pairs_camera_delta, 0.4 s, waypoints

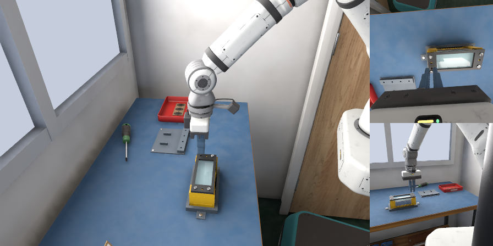R 47 73 766, 4 84 54, -13 54 -83, 8. Camera 1371, -3 -84 -54

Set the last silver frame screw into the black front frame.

position x=-1 y=+6 z=+3 rotation rx=+0.0 ry=-0.4 rz=-0.3 grip=-8
